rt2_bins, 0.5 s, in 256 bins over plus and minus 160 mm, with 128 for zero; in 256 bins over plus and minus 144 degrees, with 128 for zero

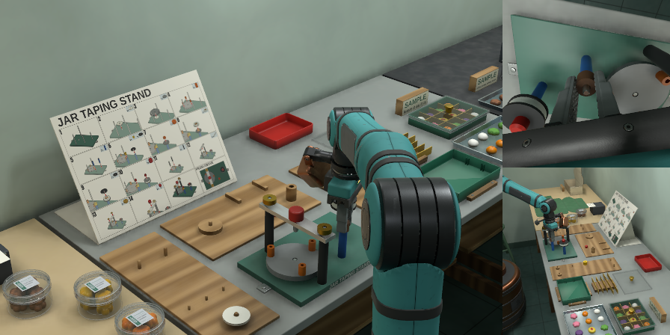R 459 -520 85, 1 0 -100, -21 98 0, 21. Base. Camera -220 745 997, 52 -71 -48, -81 -59 0

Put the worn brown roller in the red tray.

0 128 128 168 128 128 128 252 128 128 128
